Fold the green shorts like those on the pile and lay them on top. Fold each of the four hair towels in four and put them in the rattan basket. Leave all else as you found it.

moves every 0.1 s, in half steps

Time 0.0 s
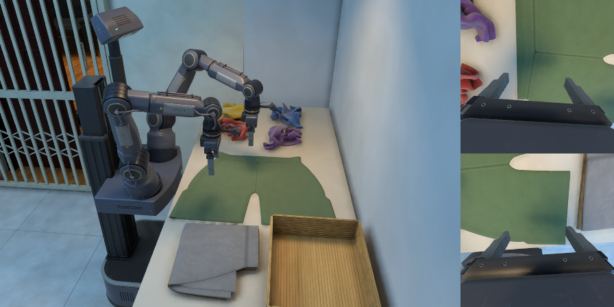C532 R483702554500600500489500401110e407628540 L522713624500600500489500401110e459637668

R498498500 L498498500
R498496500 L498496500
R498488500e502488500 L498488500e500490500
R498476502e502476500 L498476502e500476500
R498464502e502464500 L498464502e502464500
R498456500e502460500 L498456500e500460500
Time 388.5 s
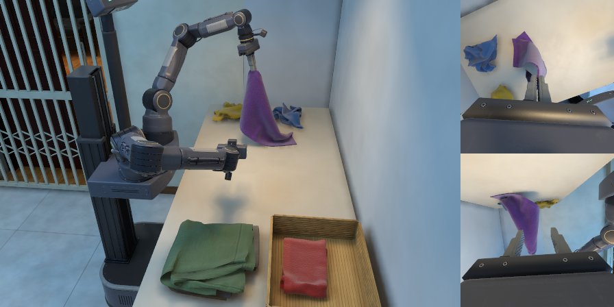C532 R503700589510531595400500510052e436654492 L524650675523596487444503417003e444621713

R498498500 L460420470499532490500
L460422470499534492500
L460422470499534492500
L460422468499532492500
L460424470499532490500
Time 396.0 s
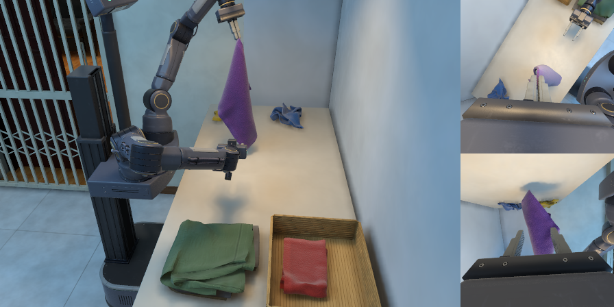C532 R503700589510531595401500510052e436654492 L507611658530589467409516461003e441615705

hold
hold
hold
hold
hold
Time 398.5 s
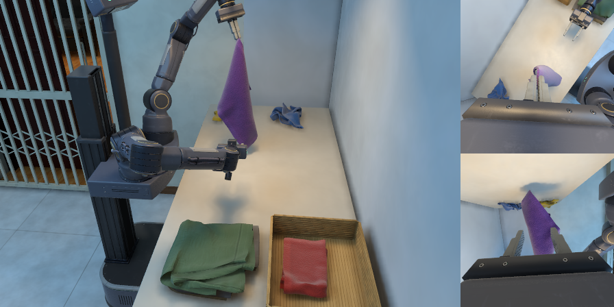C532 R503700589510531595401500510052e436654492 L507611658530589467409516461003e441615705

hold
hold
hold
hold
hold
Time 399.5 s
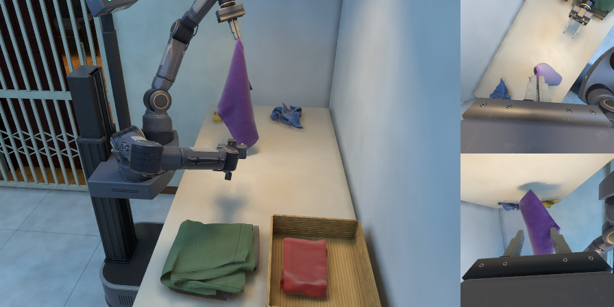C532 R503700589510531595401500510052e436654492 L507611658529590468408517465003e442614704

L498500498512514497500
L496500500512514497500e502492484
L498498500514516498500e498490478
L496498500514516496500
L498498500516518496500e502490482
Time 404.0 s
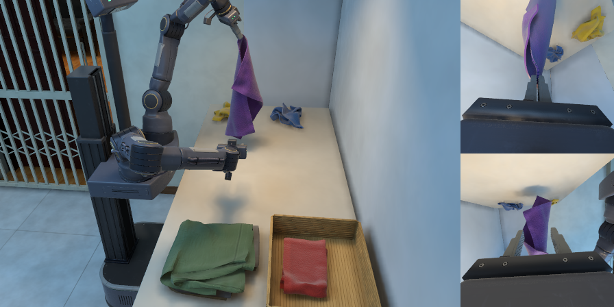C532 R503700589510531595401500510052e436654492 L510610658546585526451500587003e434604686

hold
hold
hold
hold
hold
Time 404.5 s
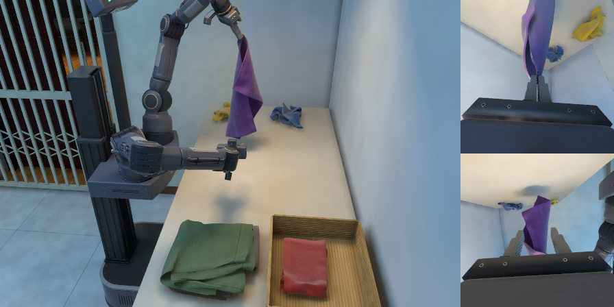C532 R503700589510531595401500510052e436654492 L510610658546585526451500587003e434604686

hold
hold
hold
hold
hold
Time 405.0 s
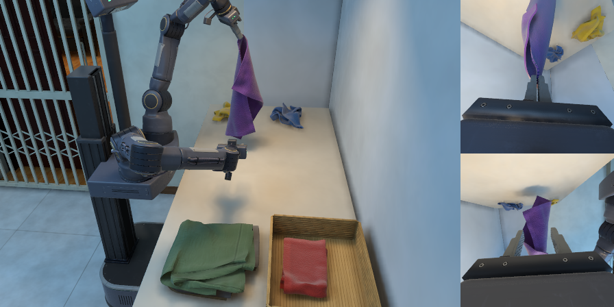C532 R503700589510531595401500510052e436654492 L510610658546585526451500587003e434604686

hold
hold
hold
hold
hold
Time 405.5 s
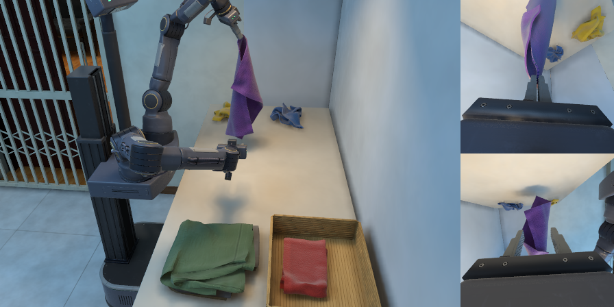C532 R503700589510531595401500510052e436654492 L510610658546585526451500587003e434604686

hold
hold
hold
hold
hold
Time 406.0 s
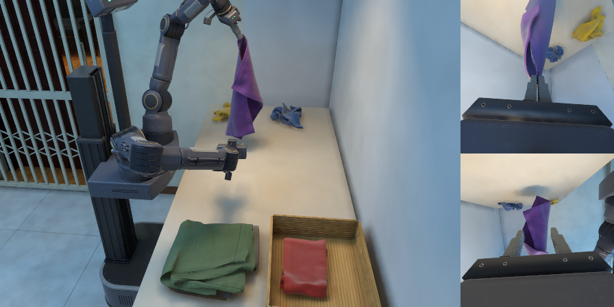C532 R503700589510531595401500510052e436654492 L510610658546585526451500587003e434604686

hold
hold
hold
hold
hold
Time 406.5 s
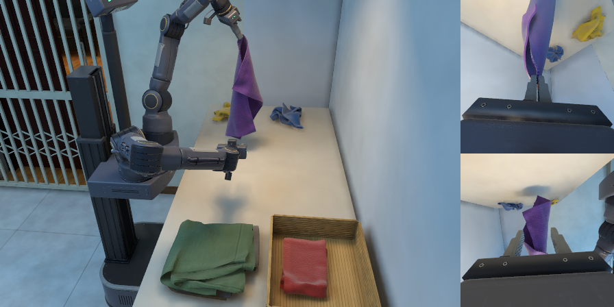C532 R503700589510531595401500510052e436654492 L510610658546585526451500587003e434604686

hold
hold
hold
hold
hold
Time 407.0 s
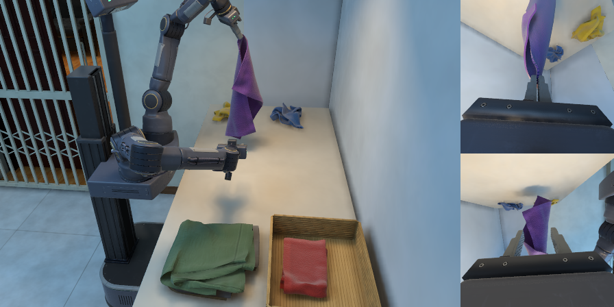C532 R503700589510531595401500510052e436654492 L510610658546585526451500587003e434604686

hold
hold
hold
hold
hold
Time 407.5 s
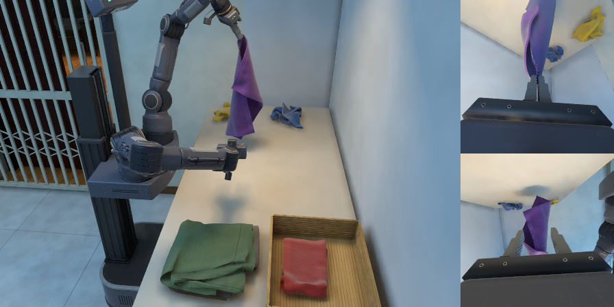C532 R503700589510531595401500510052e436654492 L510610658546585526451500587003e434604686

hold
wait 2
R501500506500496500500 L498498500500504498500
R505500510500494500500 L498498500502508496500
R507500511500490500500 L498500502501510494500
R509500511500490500500 L500500502501512494500
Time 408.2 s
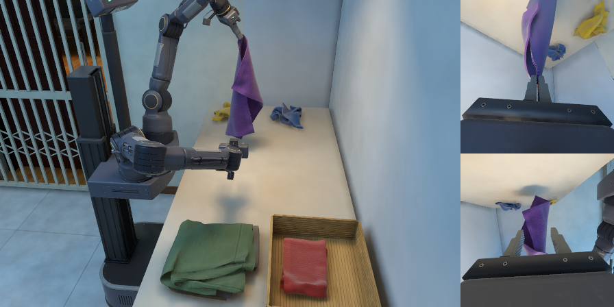C532 R504700590506531595400500506052e439655493 L510610658549584525455500589003e432604687

R512502515500488500500 L500498502501514494500
R512502517500486500500 L500498502501514492500
R514500517500486500500 L498498502501514492500
R514500519500484500500 L498498502501516492500
R514502519500484500500 L500498500501518492500
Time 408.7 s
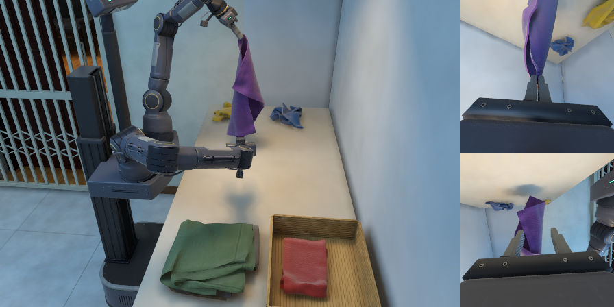C532 R507701594494531595400500494052e449658498 L510610658557580519466502594003e425604690

R516502520500484500500 L500498502501520492500
R516502518500484498500 L500498502501520490500
R516502520500482498500 L500498502501518490500
R516502520500482500500 L500498500501518490500
R516502520498482500500 L500498500501520492500
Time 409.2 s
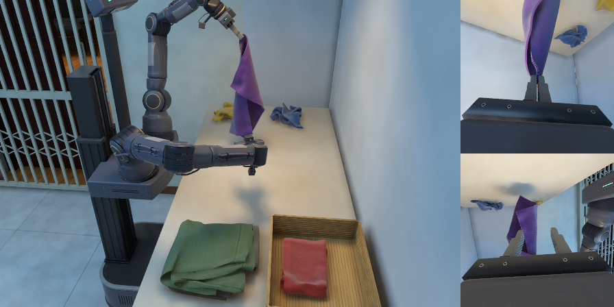C532 R512702599479530593402500478052e460662505 L511610658566575510483502598003e416603693

R516502518498482500500 L500498500501520492500
R516502518500482500500 L498498500501518490500
R516502516502484500500 L500498500501518490500
R514502517500484500500 L498498500503518490500
R514502517500486500500 L498498500501516492500
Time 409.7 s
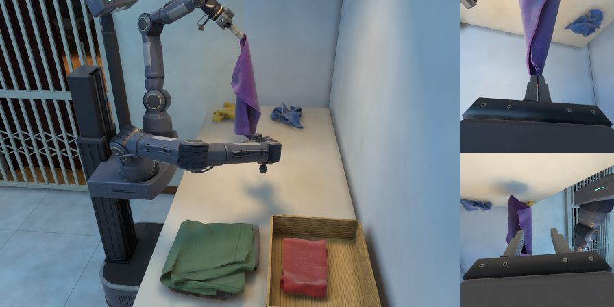C532 R517703603465531588407500463052e470666516 L512610658572569499499502600003e408604693

R512500515500486500500 L498498500501514494500
R511500513500488498500 L500498500501514494500
R509500513500490498500 L498498498501512494500
R507500511500490500500 L496498498501510494500
R505500510500492500500 L498498498502510496500
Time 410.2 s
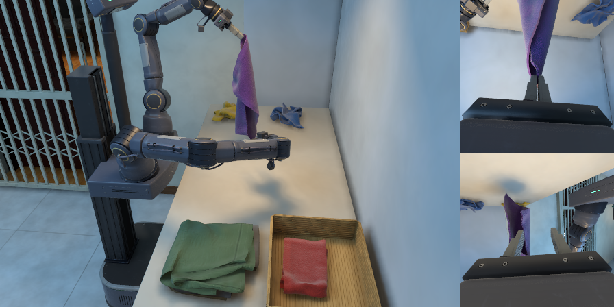C532 R520703606455531584412500453052e476670525 L512610658576565492511500599003e403604694

R504500504
R500500500500498500500
R498500500
hold
R498498500
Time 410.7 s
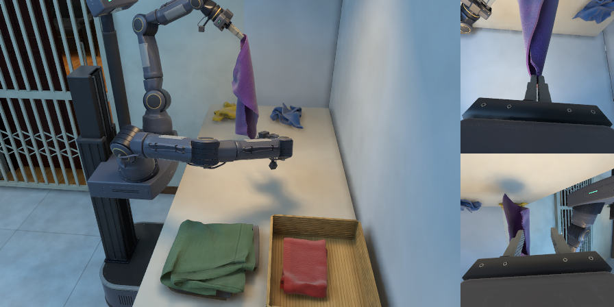C532 R521704607453531583413500451052e478671527 L512610658576565490513500599003e402604694

hold
hold
hold
hold
hold
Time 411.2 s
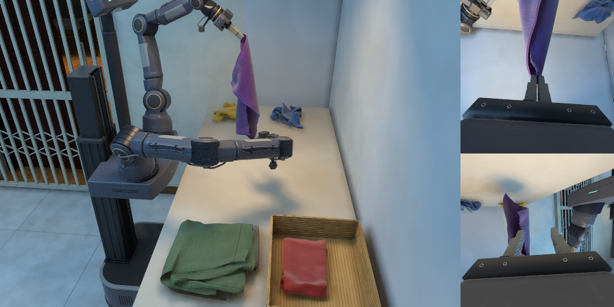C532 R521703607453531583413500451052e477670527 L512610658576565490513500599003e402604694

hold
hold
hold
hold
hold
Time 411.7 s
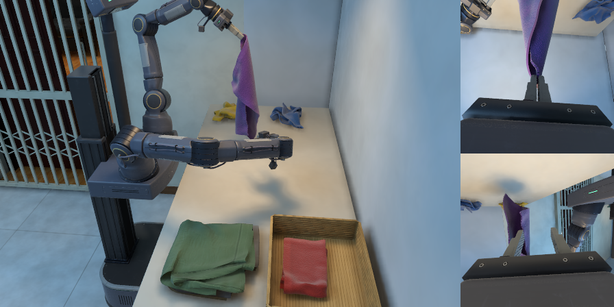C532 R521703607454531583413500451052e477670527 L512610658576565490513500599003e402604694

hold
R502504520500498500497
R507510542500496500500
R506514556500494500500
R506514556500494500500
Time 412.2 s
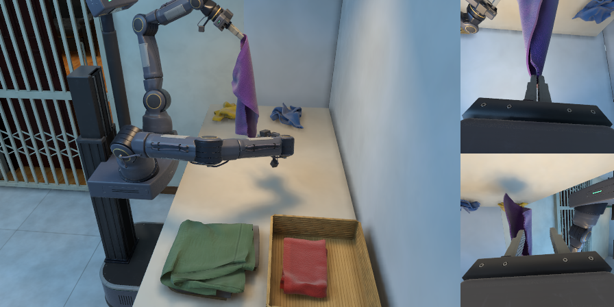C532 R522705614451531582414500449049e481673533 L512610658576565490513500599003e402604694

R508512553500494498500
R508512551500494498497
R508514551500494500500
R505512550500494500500
R504506532
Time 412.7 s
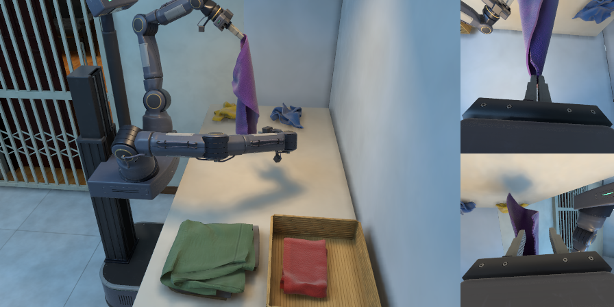C532 R524709627447531579417500444046e485677549 L512610658576565490513500599003e402604694

R499502512
hold
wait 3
R498498498
hold
R500498498
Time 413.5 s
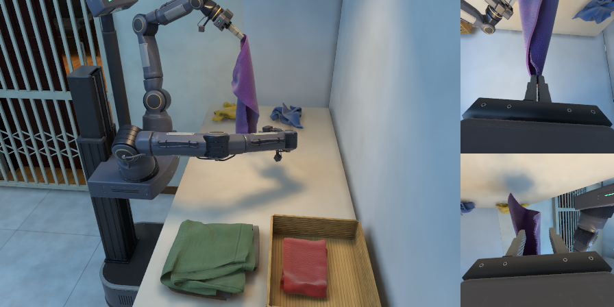C532 R525709629446531579417500444046e486678551 L512610658576565490513500599003e402604694

R498498498
R498498498
hold
R491502509500500500497e500506498
R479510528e497508494
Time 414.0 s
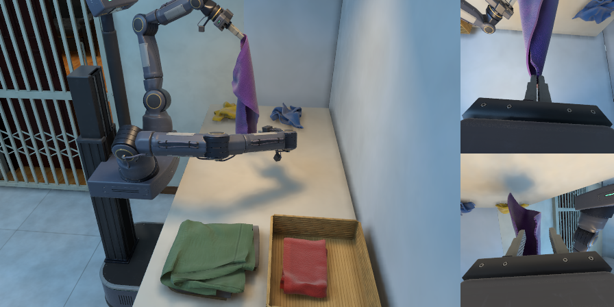C532 R524710630446531579417500444046e486678550 L512610658576565490513500599003e402604694

R471514543
R469516548
R469516548500500500496
R469516548
R469516548500500500497
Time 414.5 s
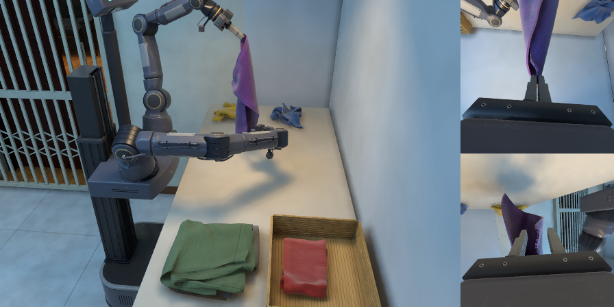C532 R516714643446531578418500443036e486679551 L512610658576565490513500599003e402604694

R469516548
R476514537
R486506518
hold
hold
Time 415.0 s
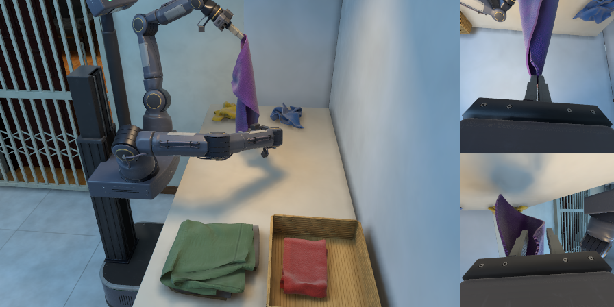C532 R513717649446531578418500443036e486680553 L512610658576565490513500599003e402604694

hold
R503492492500500500494
R507488487500500500464
R505490489
hold
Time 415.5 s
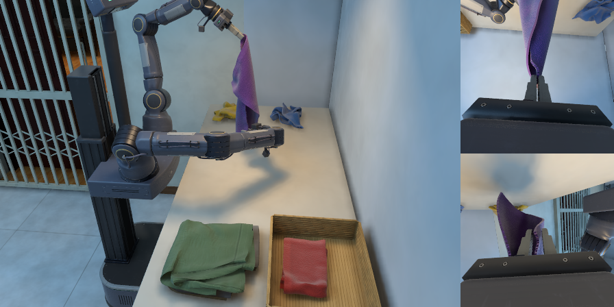C532 R514715647446531578417500444010e486679553 L512610658576565490513500599003e402604694

hold
hold
hold
hold
hold
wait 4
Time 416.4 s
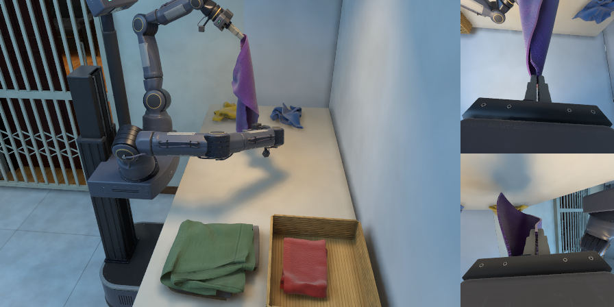C532 R514715647446531578417500444003e486679553 L512610658576565490513500599003e402604694

R491474477496506496500 L494502503499492506500
R483452454489512493500 L492506505499484512500
R481438438485516490500e470418411 L492506503500480516500
R479440440485514492500e463422424 L492508503500480516500
R480440442485514492500e459422434 L493508507500480516500
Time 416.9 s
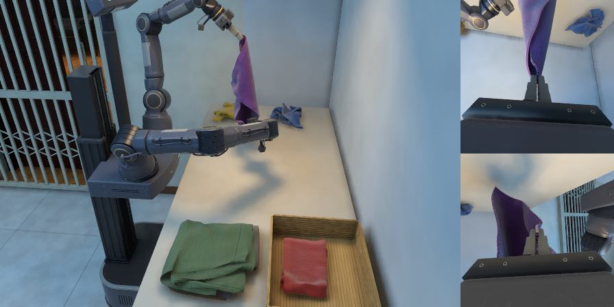C532 R511705637456541580412500452003e481664537 L511612659569572499501501600003e408603693

R478440442485514492500e451420441 L491508507500478518500
R479438440485514492500e446420446 L493506507500478518500
R480442442485514494500e445426456 L492508505500480516500
R480454446483514494500 L490516505494480517500
R479466454481512494500 L486524504488478519500
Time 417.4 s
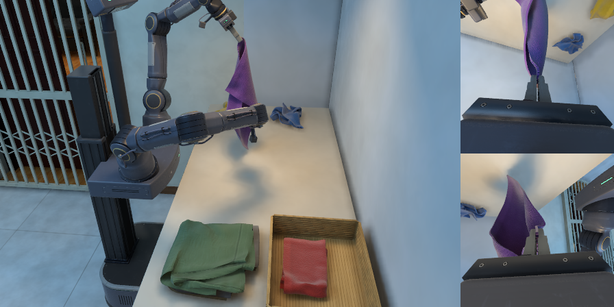C532 R506691622469555578407500463003e467644524 L509615661557582509483501598003e417603693

R481470454479512494500 L486528504484476522500
R481472454479512496500 L488528501484478520500
R481472454479512496500 L488526501484478520500
R479472454479512496500 L486526502484478520500
R479472454479512494500 L486526504484478520500
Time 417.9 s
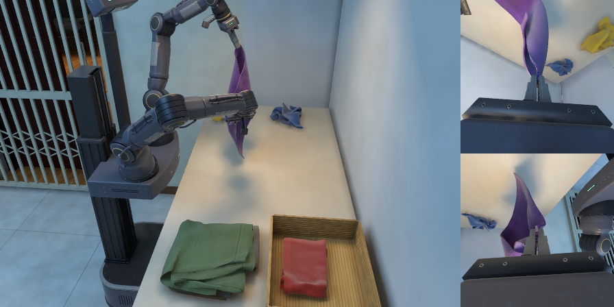C532 R501684610480569569404498474003e452629522 L507622661539592506462510592003e423603692

R479470452479512494500 L488528501484478520500
R481470454479512496500e444460500 L488526501484478520500
R481470452479512496500e444462502 L488526499482478520500
R479472452479512496500e442464504 L486526500482478520500
R479470454479512494500 L486524502484478520500
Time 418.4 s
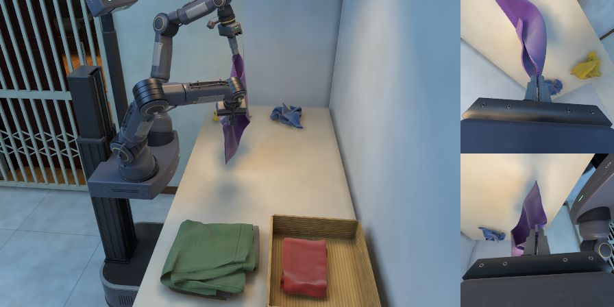C532 R496676598490581557401499485003e437617522 L504629661521598498443514581003e426604692

R479472454479512494500 L486524502484478520500
R481472452479512494500 L488526499482478520500
R481482454480510498500 L486534498480478518500
R481492458480508500500 L482540498478478517500
R482500462480506500500 L482540498478480517500
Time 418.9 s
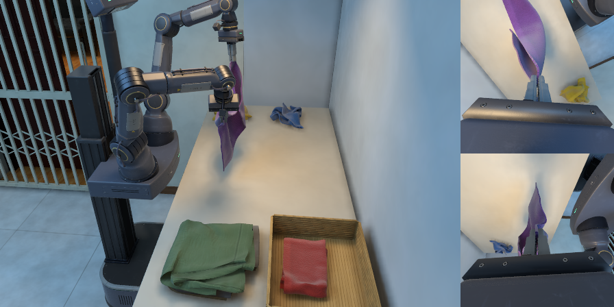C532 R491671586497591542400500494003e424610526 L501637661506599484426515566003e426604693

R482500462480506500500 L480542498478480517500
R482500462480506500500 L481542496477478515500
R484500462480506500500 L481542496477478515500
R481498460480506500500 L481542496476478517500
R483498460482506500500 L482540498476480517500
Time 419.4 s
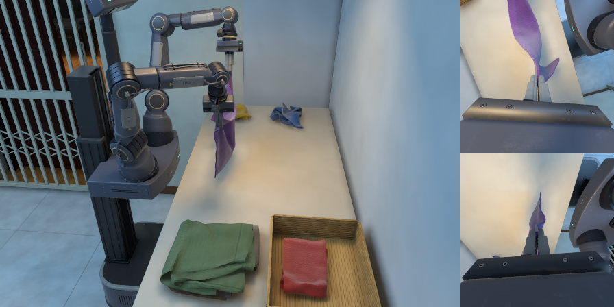C532 R487672576499597526400499499003e417607528 L497649660497593465413515547003e422604694

R481500460482506500500 L482540498477480515500
R481500460480508500500 L482540498477478515500
R482498462480506500500 L483540496478478517500
R482498462480506500500 L483540496478480517500
R481498460480506500500 L484540498478480517500
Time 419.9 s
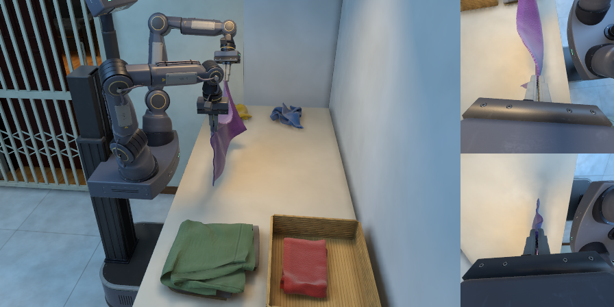C532 R483672566500600509400499505003e411605530 L493660659492583445404509527003e419604694

R481498460480506500500 L484538498477478515500
R481498460480506500500 L484540498478478517500
R484498464482506500500 L486538498479480514500
R489498475488504499500 L490524499487488509500
hold
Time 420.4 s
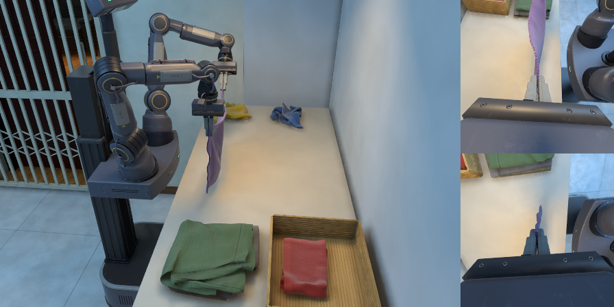C532 R479671557500600493400500510003e407604532 L490669659493571430401500510003e419604694

R496498498
L498498500500500500500
hold
hold
R498498500500502500500
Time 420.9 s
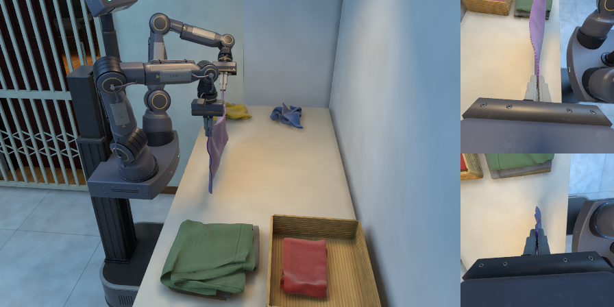C532 R479671557500600493400500510003e407604532 L490669659493571430401500510003e419604694

hold
hold
R488534499 L488532501
R482568500 L482566502
R498584500 L498584500
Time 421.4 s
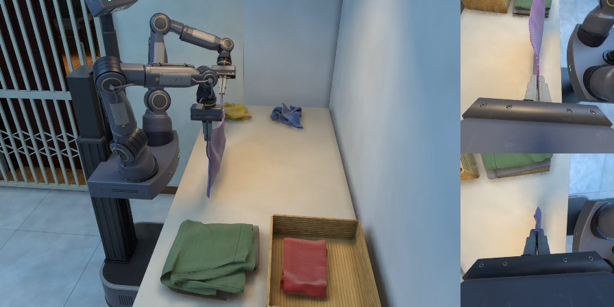C532 R478678557499600493401500510003e407604532 L488676659493571430401500510003e420604695

R526576499 L526578497
R548568497502500504500e583528465 L548568495504500504500
R558560494501500508500 L560558493507500507500
R561552491501500508500 L562550493509498507500
R564552493501500508500 L562552493509500507500
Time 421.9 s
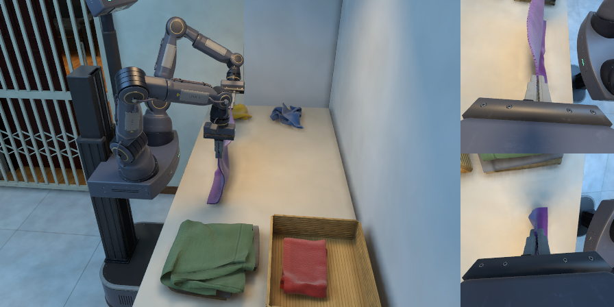C532 R489696556495600493401495510003e427612525 L500693658490573432401495510003e438610700

R562550495 L562552495511500505500
R562552493 L562554493512502501500
R562552493 L562552493512502499500
R562554493 L562552493512504499500
R562554495 L562554495514504498500
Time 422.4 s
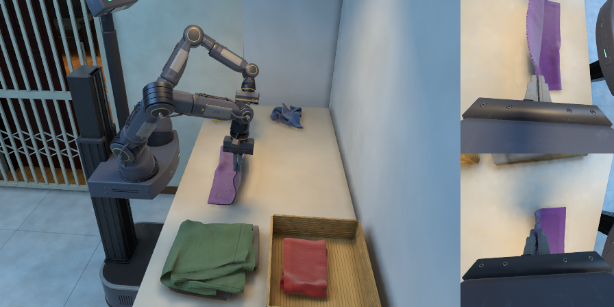C532 R506709554492600494401493510003e446622523 L516707656487579440401493512003e457620699

R558550494e560550499 L558550496514504496500
R536530496 L536530496
hold
L498498500
hold
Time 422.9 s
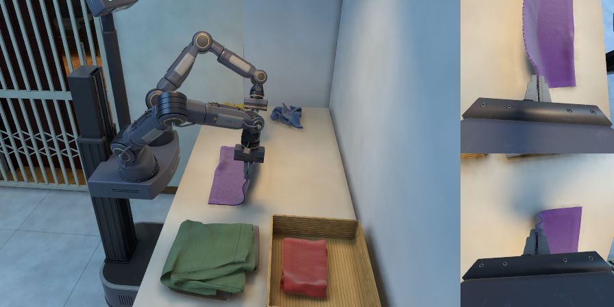C532 R514716554493600494401494510003e453629523 L524714656487583445401493513003e465625697

hold
hold
hold
L500498500
hold
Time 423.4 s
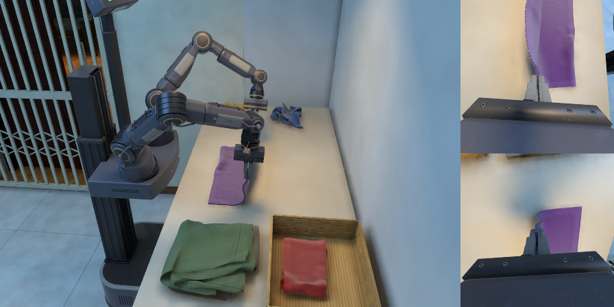C532 R514716554493600494401494510003e453629523 L524714656487583445401493513003e465625697

hold
hold
hold
R476474501 L474474501496498500500
R454450503 L452450503494496501500
R440436505 L440434507492496499500
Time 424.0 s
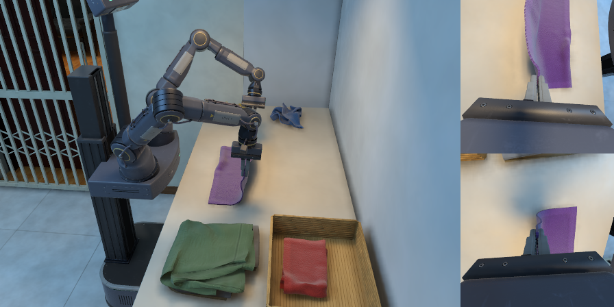C532 R510712554493600494401494510003e449625523 L520709656488581443401494512003e460622698

R440438505500500500500 L440436507490498499500
R444440506500500500500 L444440504490498501500
R444440506500500498500 L444442504490496501500
R442444504 L442444504490498499500
R444448504500502496500 L444448504490500497500
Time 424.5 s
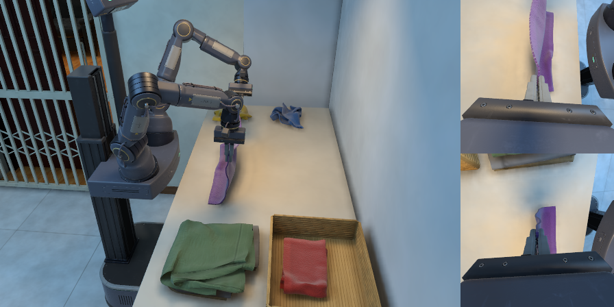C532 R495696555495600494401496510003e432613525 L506694657490576436401496510003e442612699

R446450504500502496500 L446450504492500497500
R446450504500500496500 L446450506492500497500
R446452506500500496500 L446450506492500497500
R448452506500500496500 L448452504492500497500
R456458503 L456458503
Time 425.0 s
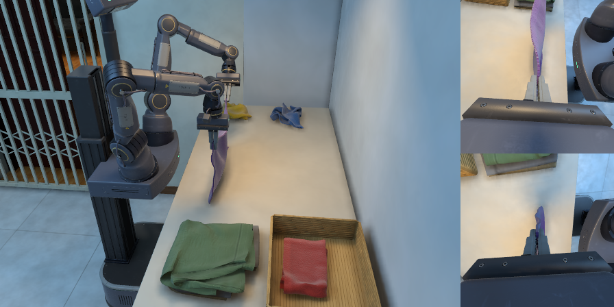C532 R482684557499600493401500510003e413606530 L492681659493571430401500510003e426606697

R464464502 L464466502
R468470502 L468470504
R470474503 L470472503
R482488502500500502500 L482488502500500502500
R496506500501500506500 L496506500501500506500
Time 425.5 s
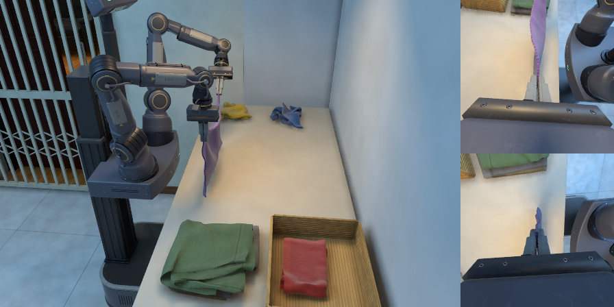C532 R474677558499600493400500510003e404604533 L485674659493571430401500510003e417603694

R506516499501500508500 L506518499501500508500
R508518499501502508500 L508518499501500508500
R514516498501502506500 L514514498501500508500
R524512495501500506500e548516479 L524510497501498506500
R530510495501500508500 L530510497501498506500
